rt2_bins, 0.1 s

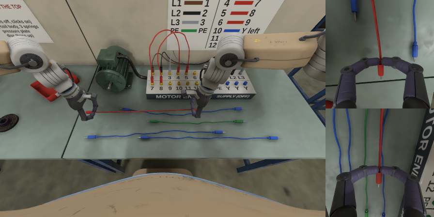R 409 -136 49, 0 14 -99, 100 4 1, 2, tips 0 -10 129, 0 8 129. L 395 309 49, 0 -14 -99, -100 7 -1, 1, tips 0 10 129, 0 -7 129. Base. Head 0 57. Camera 92 1 562, 54 0 -84, 0 -100 0

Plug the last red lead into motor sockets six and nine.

0 128 128 129 130 128 127 255 128 129 127 128 126 127 127 128 129 126 127 128 255 128 128 128 128 128 128 128 128 128 128 128
